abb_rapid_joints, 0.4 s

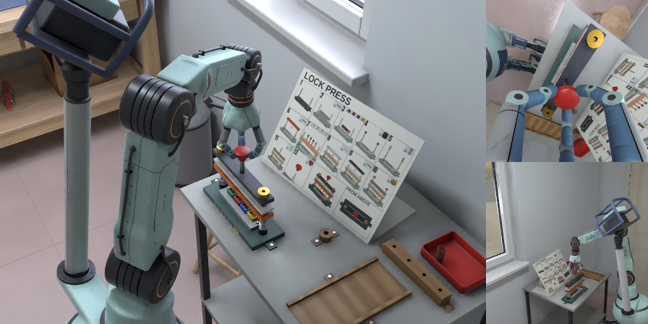R joints -28 -6 108 -6 68 34, 332 159 1019, 1 0 -100, 100 -9 1, 34, tips 0 -25 146, 21 12 147, -23 13 146. Torso joints 149. Base. Camera -353 -783 1990, 45 61 -65, 81 -59 0
MoveAbsJ [-27.5,-6.0,107.8,-5.9,67.9,34.1], vmax, fine, tool0;
g_MoveTo 34.5;
Set_thumb [0.0,-25.1,146.1];
Set_index [20.9,12.1,146.5];
Set_middle [-23.0,13.0,146.0];
Set_torso [149.1];
Set_base [0.0,0.0,0.0];

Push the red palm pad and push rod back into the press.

MoveAbsJ [-27.4,-5.4,109.0,-6.0,66.1,34.2], vmax, fine, tool0;
g_MoveTo 20.9;
Set_thumb [0.0,-25.9,145.9];
Set_index [19.9,12.1,146.4];
Set_middle [-22.0,13.1,145.8];
